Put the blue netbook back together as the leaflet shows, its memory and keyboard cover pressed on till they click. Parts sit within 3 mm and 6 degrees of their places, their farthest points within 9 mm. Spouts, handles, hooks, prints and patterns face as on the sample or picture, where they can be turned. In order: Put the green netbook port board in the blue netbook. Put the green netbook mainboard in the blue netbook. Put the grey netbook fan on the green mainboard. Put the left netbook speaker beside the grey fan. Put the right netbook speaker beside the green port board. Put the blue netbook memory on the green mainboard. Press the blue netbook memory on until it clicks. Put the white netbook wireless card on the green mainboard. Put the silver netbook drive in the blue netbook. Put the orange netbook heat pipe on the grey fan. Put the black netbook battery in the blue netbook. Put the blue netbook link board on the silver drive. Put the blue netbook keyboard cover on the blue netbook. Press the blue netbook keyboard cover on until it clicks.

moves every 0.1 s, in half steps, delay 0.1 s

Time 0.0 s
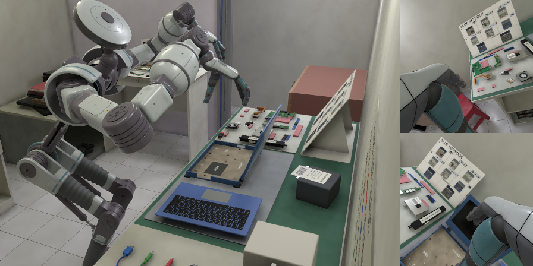C524 R521621603500600500599500490119t521486652i530630654m506630655e446607509 L505616740500600500400500510119t521514652i530370654m506370654e426621826

hold
Li499500500m500502500
Li497500500m500524498
Li494500500m500553482
Li493500499m502567454
Lm503550448
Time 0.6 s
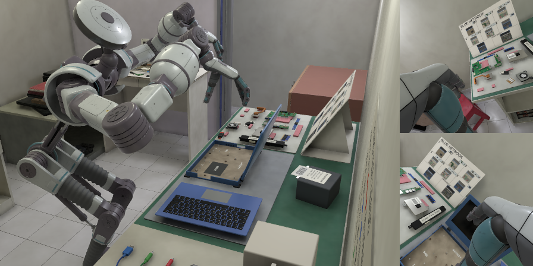C524 R521621603500600500599500490119t521486652i530630654m506630655e446607509 L505616740500600500400500510096t521514652i524371653m506422636e426621826

Lm502523462
Lm501506484
Lm500502492
Li499501500m500501494
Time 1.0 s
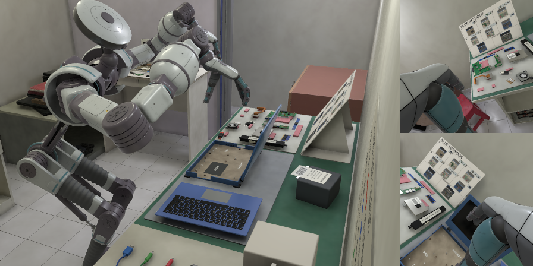C524 R521621603500600500599500490119t521486652i530630654m506630655e446607509 L505616740500600500400500510084t522514652i522374654m508445598e426621826

R496498491 L500504500t500497501i499504501
R489498475500502500500 L501510498t500493501i500507500
R476492446500504500500 L501508498t500490501i500507499
R464486413500506500500 Lt500489501i500508499
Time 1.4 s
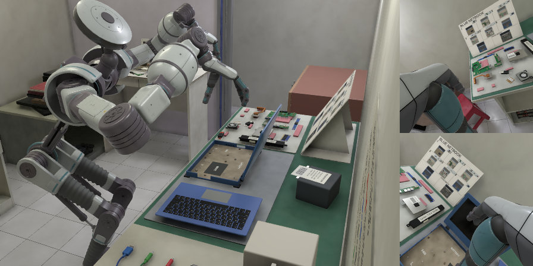C524 R518620597500600500599500488119t521486652i530630654m506630655e440608506 L505617740499600500400499509072t522507653i522384655m508446593e426621826

R453482388500508500500 Lt500490500i500508499
R449480376500510500500 Lt500489500i500509500
R448478373500512500500e378502450 Lt500489500i500510496
R449478376499512502500e382500460 Lt500490499i501511490
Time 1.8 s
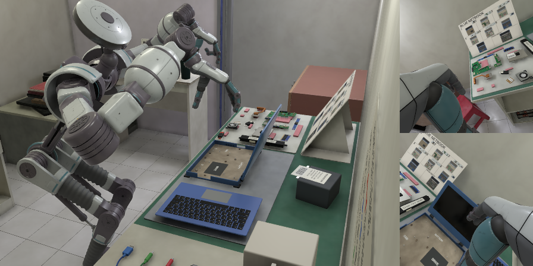C524 R508616571501600500598499481119t521486652i530630654m506630655e416609494 L505617740500600500400500510053t522494653i522395654m508446593e425621826

R449478376499512502500e384504468 Lt500490493i502510485
R450480374500512500500e386508476 Lt501489487i502509485
R450480374500512500500e389508482 Lt502490483i502509490
R448480373499512502500e397506489 Lt502494487i502510496
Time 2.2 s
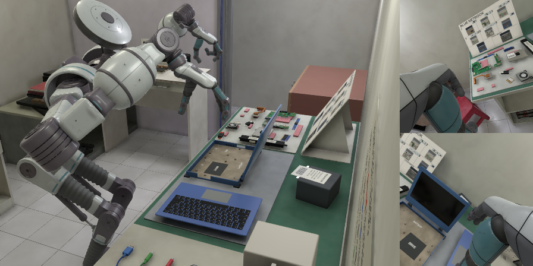C524 R496611544500600500596500473119t521486652i530630654m506630655e390611488 L505617740500600500400500510032t523480642i524408636m508446593e426621826

R449478379499510502500 Lt501494492i501510499
R454480386500508500500 Lt500492497i501505500
R464486408498508499500 Lt500490498i501505500
R474490438 Lt500492499i500504500
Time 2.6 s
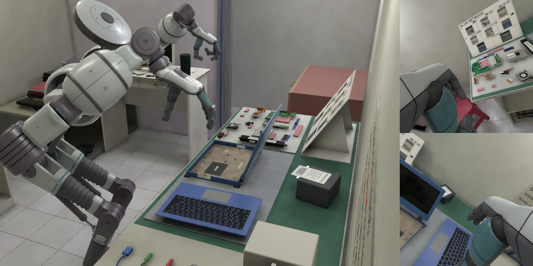C524 R486607520500600500594500466119t521486652i530630654m506630655e372612488 L505617740500600500400500510019t524471634i526417635m508446593e426621826

R487494467 L502502501t500494499
L502502501t500499500i500502500
Lt500499500
Lt500498500
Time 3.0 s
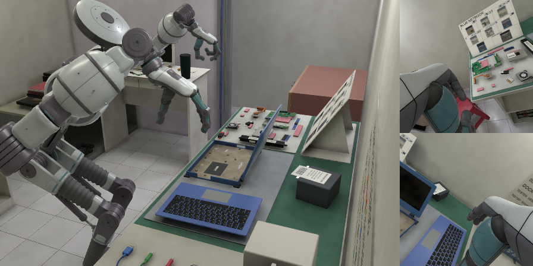C524 R484606515500600499594500466119t521486652i530630654m506630655e369612488 L505617740500600500400500510012t524466633i526421636m508446593e426621826

Lt500501500i500501500
Lt501498499i501504499m500500498e497494501
Lt500498500i500500499m500499500e488484504
R500500500 Lt500497499i500502499m500500499e485480505
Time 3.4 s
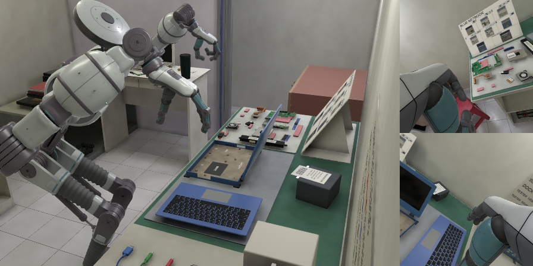C524 R484606515500600499594499466119t521486652i530630654m506630655e369612488 L505617740499600500400499510009t524464633i527423635m508446592e425620827

Lt500499500i500498500m500500501e485480505
Le485480505
Lt500500501
Le491486504
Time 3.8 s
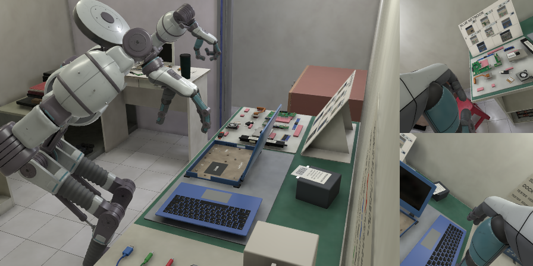C524 R484606515500600499594499466119t521486652i530630654m506630655e369612488 L505617740500600500400500509009t524463633i527421635m508446593e422616827

hold
Re502500501 Le489486503
hold
Le486488503
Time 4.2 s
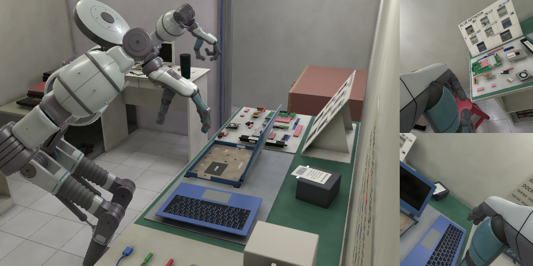C524 R484606515500600499594499466119t521486652i530630654m506630655e369612488 L505617740500600500400500509009t524463633i527421635m508446593e420614828

Re502500501 Le489486503
hold
Le491490499
hold
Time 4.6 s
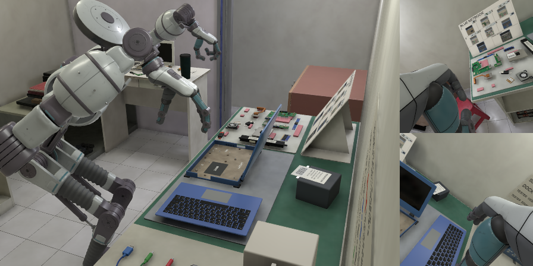C524 R484606515500600499594499466119t521486652i530630654m506630655e369612488 L505617740499600500400499510009t524463633i527421635m508446593e419611828

Re497500501 Le492490502
hold
Re500502500 Le493490500
hold
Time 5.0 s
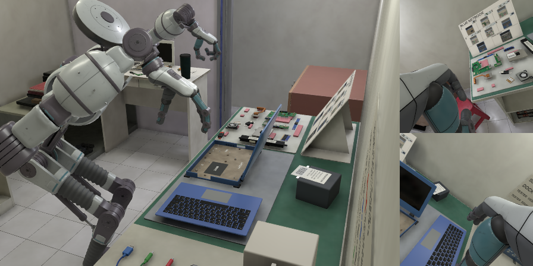C524 R484606515500600499594499466119t521486652i530630654m506630655e369612488 L505617740499600500400499510009t524463633i527421635m508446593e417609829

hold
Re500502500 Le493492500
hold
Le491490499
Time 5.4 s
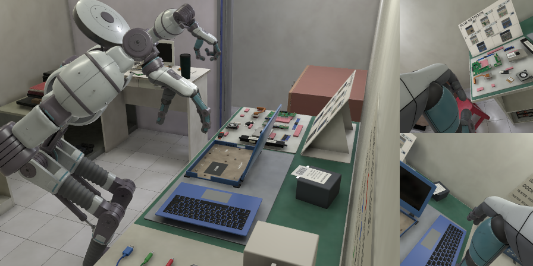C524 R484606516500600499594499466119t521486652i530630654m506630655e369612488 L505617740500600500400500509009t524463633i527421635m508446593e416608829

hold
hold
hold
L511510490500504500500
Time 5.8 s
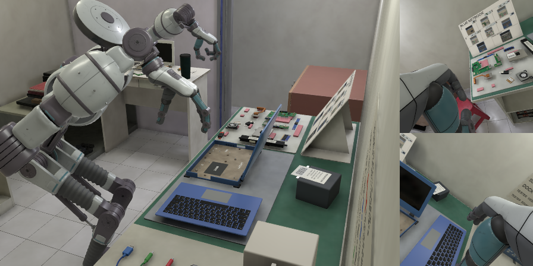C524 R484606515500600499594499466119t521486652i530630654m506630655e369613488 L505617740500600500400500509009t524463633i527421635m508446593e416607829

L525520478500512500500
L549534462500522500500
L568546445498534499500
L581556432498546499500
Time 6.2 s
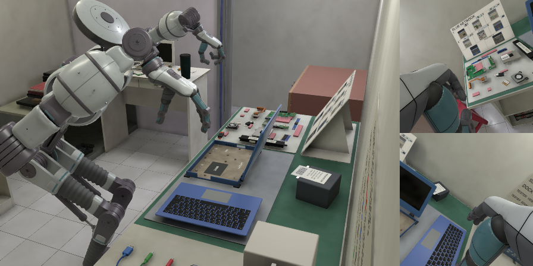C524 R484606515500600499594499466119t521486652i530630654m506630655e369613488 L515624732499600500403499525009t524463633i527421635m508446593e423606826

L586560426500554500500
L589562425498560499500
L590562424498564499500
L590562424498568499500
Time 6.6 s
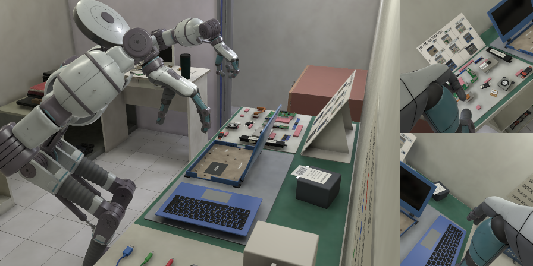C524 R484606516500600499594499466119t521486652i530630654m506630655e369613488 L534637716498600501423498564009t524463633i527421635m508446593e443606818

L590562424497570498500
L591562426497568498500
L591562426498568499500e610526414
L589562425499566497500e612528399
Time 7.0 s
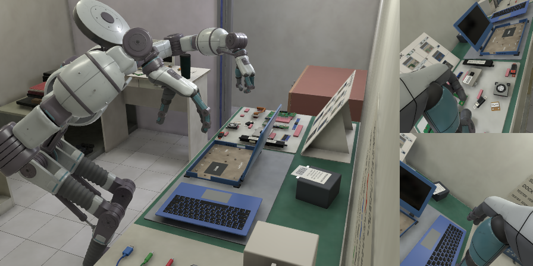C524 R484606516500600499594499466119t521486652i530630654m506630655e369613488 L553651700498600500466499594009t524463633i527421635m508446593e467611802

L589560422499564497500e612534383
L587564424499562497500e605536372
L586564426499556497500e599534359
L578564432501548498500e582530360
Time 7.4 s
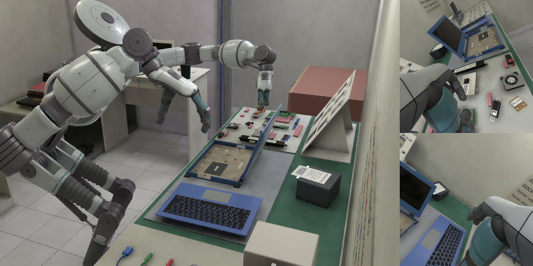C524 R484606515500600499594499466119t521486652i530630654m506630655e369613488 L572664683499600499511501599009t524463633i527421635m508446593e490619774

L567562442501538498500e565524369
L546550462501524498500
L522534483502512497500
L505518499
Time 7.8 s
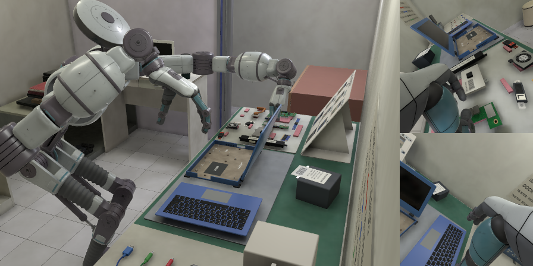C524 R485607515500600499594500466119t521486652i530630654m506630655e369612488 L582676674498600499532501595009t524463633i527421635m508446593e500624753

hold
hold
hold
hold
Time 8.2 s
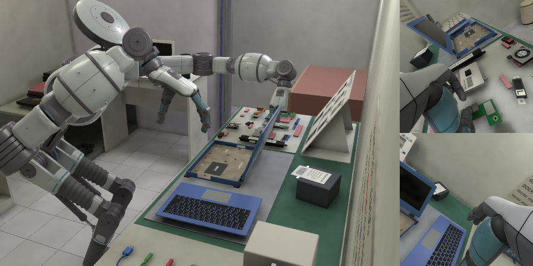C524 R484606515500600499594499466119t521486652i530630654m506630655e369612488 L582676674499600500532501595009t524463633i527421635m508446593e499624753

L502504501
L502508504501500498500
L504510505
L502510504
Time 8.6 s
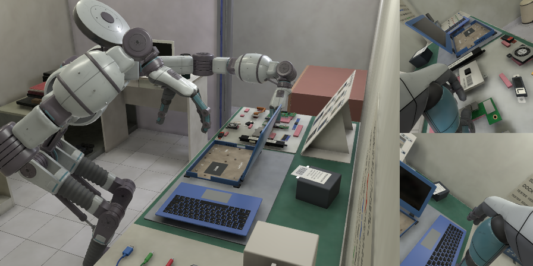C524 R484606516500600499594499466119t521486652i530630654m506630655e369612488 L583678675500600500532500595009t524463633i527421635m508446593e499625753

L502510501
L500508500
L500506500
L500506500
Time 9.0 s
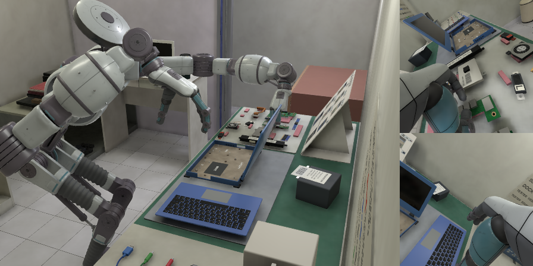C524 R484606515500600499594499466119t521486652i530630654m506630655e369612488 L583679675500600500532500595009t524463633i527421635m508446593e499626753

L500506500
L498506499
L500504500
L500502500
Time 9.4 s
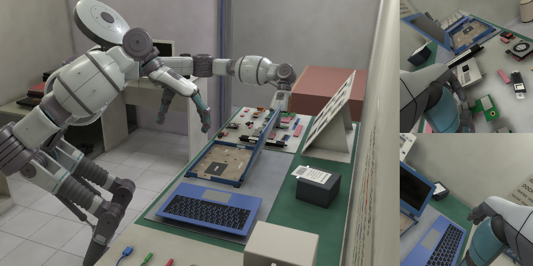C524 R484606515500600499594499466119t521486652i530630654m506630655e369612488 L583681675500600500532500595009t524463633i527421635m508446593e499627753

Lt500497500i500502501
Lt500495500i500504501
Lt500495500i500505500
Li501506500
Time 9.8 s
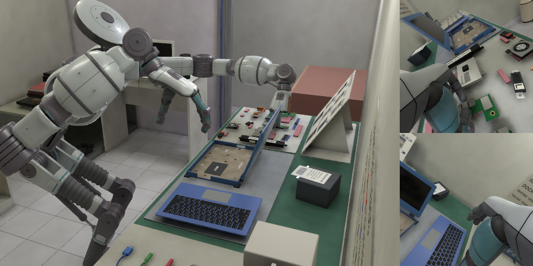C524 R484606515500600499594499466119t521486652i530630654m506630655e369612488 L583681675500600500532500595004t524459633i527424636m508446593e499627753

Lt500502500i500501500
Lt500500498i500503498m500500499
Lt500496497i500504497m500500496
Lt501493497i501506497
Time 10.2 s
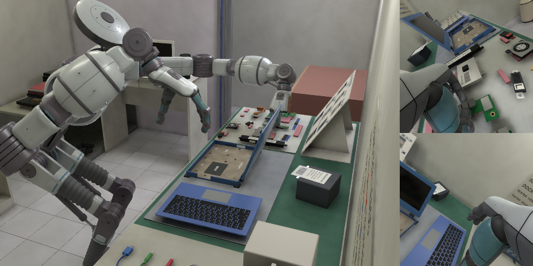C524 R484606515500600499594499466119t521486652i530630654m506630655e369612488 L583681675500600500532500595003t524459633i527426635m508446592e499627753

Lt501494498m500500496
Lt501494498i501506497m500500496
Li501507497m500500496
Lm500500496
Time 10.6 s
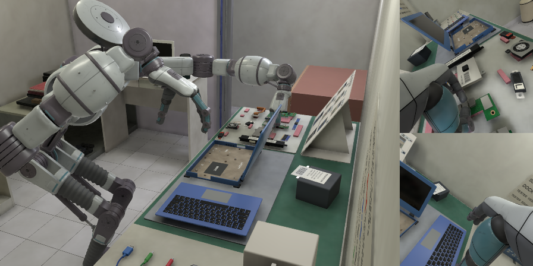C524 R484606515500600499594499466119t521486652i530630654m506630655e369612488 L583681675500600500532500595002t525458632i527426635m508446586e499627753

Lt500494498m500500496
L500496500
L500484500m501500496
L496470495
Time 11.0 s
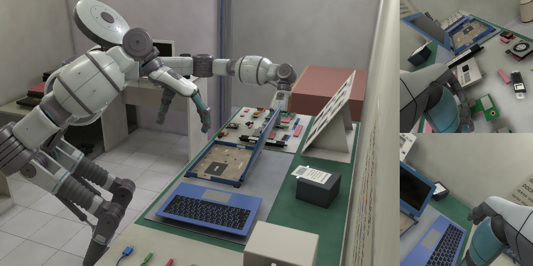C524 R484606515500600499594499466119t521486652i530630654m506630655e369612488 L583679675500600500532500595002t524458633i527426635m508446582e499626753

L485462482e502476504
L472462462503500499500m500499498
L452470432
L435482410e500494500
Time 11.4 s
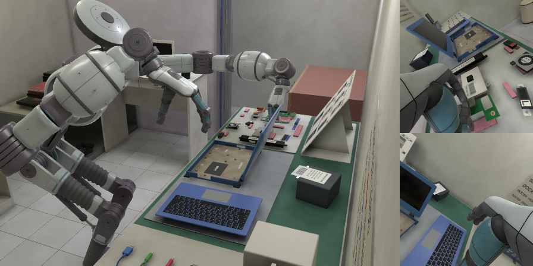C524 R484606516500600499594499466119t521486652i530630654m506630655e369613488 L577672667501600502531498595002t524458633i527426635m509445579e499622754

L428490398e504492493
L426494397e505496487
L425498396e508500479
L424500394e509500473
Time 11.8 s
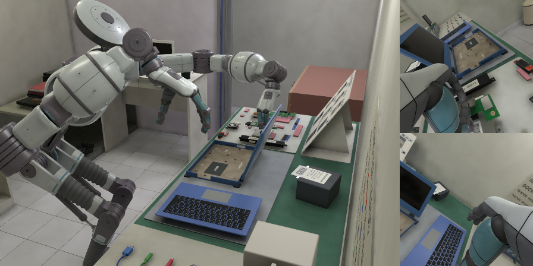C524 R484606515500600499594499466119t521486652i530630654m506630655e369613488 L561670645501600502531498595003t524458633i527426635m509445579e500621752

L424502394e512498465
L425502396e513498459
L425500396499500502500e514496450
L423502395e514496445
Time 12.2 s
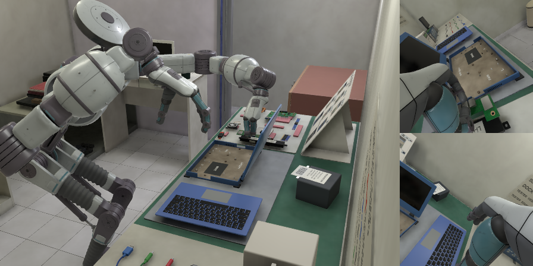C524 R484606516500600499594500466119t521486652i530630654m506630655e369612488 L544671622500600502531498595003t524458633i527426635m509445579e503620743

L426502395e513494443
L426502395e513494436
L426500395500502500500e511490432
L425500396e509490426
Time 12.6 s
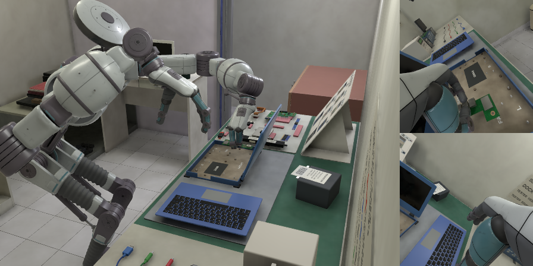C524 R484606516500600499594500466119t521486652i530630654m506630655e369613488 L528671599500600503532497595003t524458633i527426635m509445579e506617728

L425502396e507492422
L425504396e503492420
L425506396e500492418
L429508401e498494415
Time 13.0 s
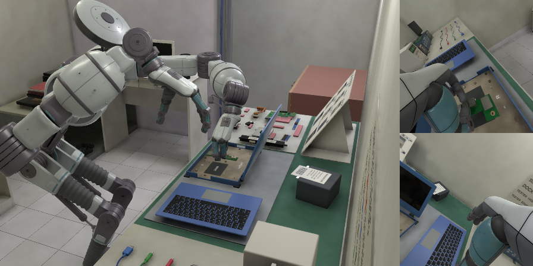C524 R484606515500600499594500466119t521486652i530630654m506630655e369613488 L511672576500600503532497595003t524458633i527426635m509445579e507615710

L439514415e495498427
L454520437
L476524467
L493524491
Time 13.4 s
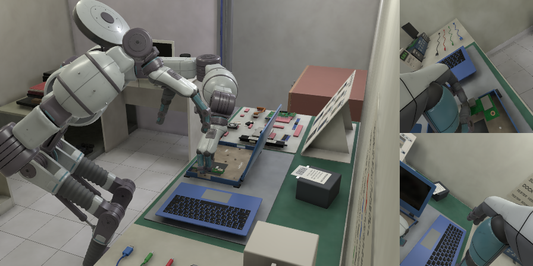C524 R484606515500600499594499466119t521486652i530630654m506630655e369613488 L501676562500600503532497595003t524458633i527426635m509445579e506616697

hold
hold
L500500500
hold
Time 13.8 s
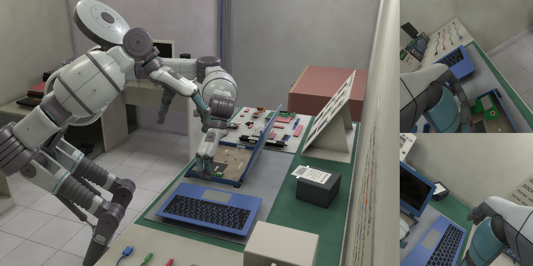C524 R484606516500600499594499466119t521486652i530630654m506630655e369613488 L501678562500600502532498595003t524458633i527426635m509445579e506617697

L500502500
L500504500502498501500
L497506501
L497506501
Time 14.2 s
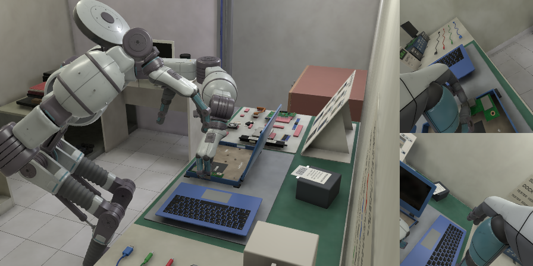C524 R484606516500600499594499466119t521486652i530630654m506630655e369613488 L501678562500600503531497595003t524458633i527426635m509445579e506617697

L500506500501500498500
L500508500
L500510500
L500510500
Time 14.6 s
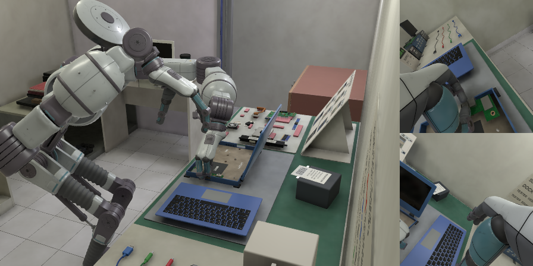C524 R484606515500600499594499466119t521486652i530630654m506630655e369613488 L500680562500600504531496595003t524458633i527426635m509445579e506618697

L500506500
L500504500
L500504500
hold
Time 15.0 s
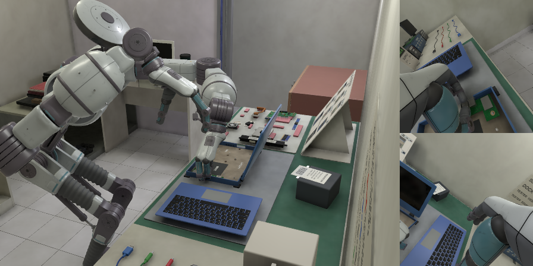C524 R484606516500600499594499466119t521486652i530630654m506630655e369613488 L500681562500600504531496595003t524458632i527426635m509445579e506619697

hold
L500500500
hold
hold
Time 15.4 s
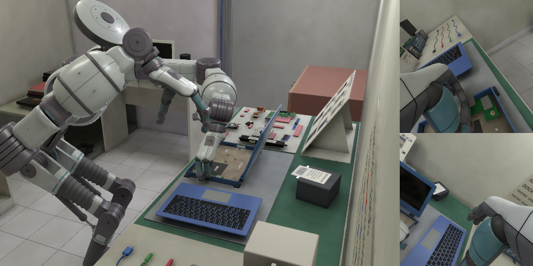C524 R484606515500600499594499466119t521486652i530630654m506630655e369613488 L500681562500600504531496595003t524458633i527426635m509445579e506619697

hold
Lt501496499i501505498
Lt500499499i500502499
Lt500501500i500499500
hold
Lt500501500i500499500
Lt500501500i500499500
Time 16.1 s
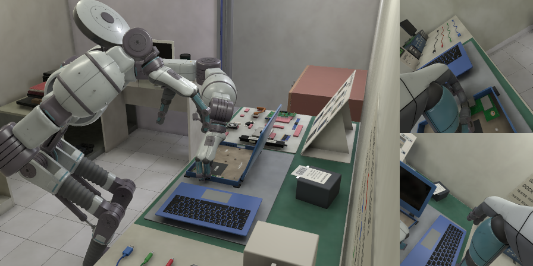C524 R484606515500600499594499466119t521486652i530630654m506630655e369613488 L500681562500600504531496595004t524460633i527425636m509445579e506619697

Lt500502500i500497500
Lt500503500
Lt500502500m500500501
Lt500500501m500501507
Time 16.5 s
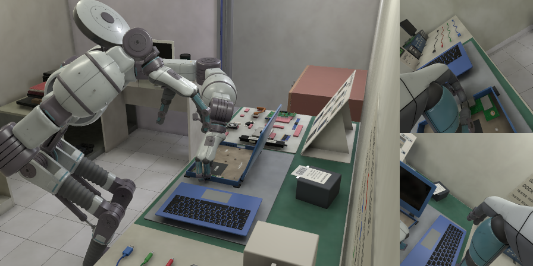C524 R484606515500600499594499466119t521486652i530630654m506630655e369613488 L500681562500600504531496595008t524462633i527422636m509445579e506619697

hold
Lm500500507
L500498500m499500507
L500486500
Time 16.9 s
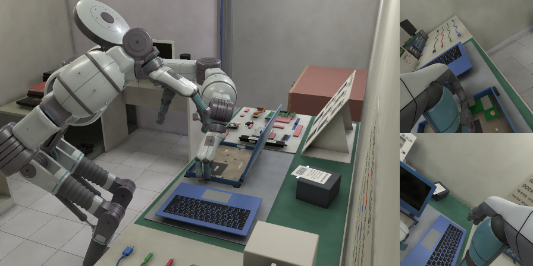C524 R484606516500600499594499466119t521486652i530630654m506630655e369613488 L500681562500600504531496595007t524461633i527422636m509446586e506619697

L500470500
L500448500497500501500m500500502
L500436500496500500500m500500502e500470507
L500440500496500500500e500468507
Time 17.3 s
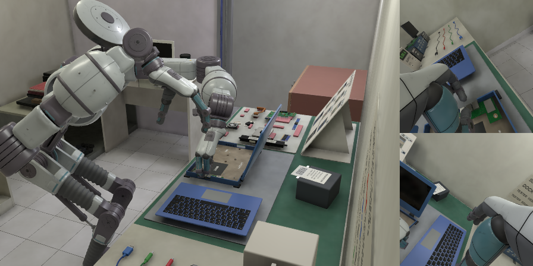C524 R484606515500600499594499466119t521486652i530630654m506630655e369613488 L501673562500600502531498595007t524461633i527422636m508446591e506614698

L499456502
L500480500
hold
hold
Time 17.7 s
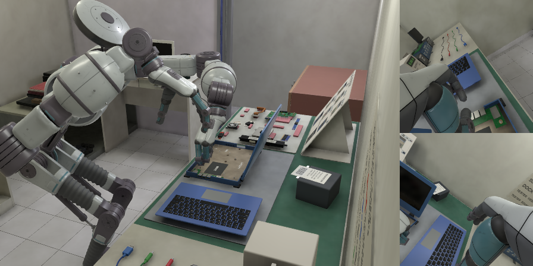C524 R484606515500600499594499466119t521486652i530630654m506630655e369613488 L500665562500600501531499595007t524461633i527422636m508446593e506611698

hold
hold
Lt500504505i499496505m500500505
Lt500517515i497479517m499495525
Lt502537520i500462519m498469551
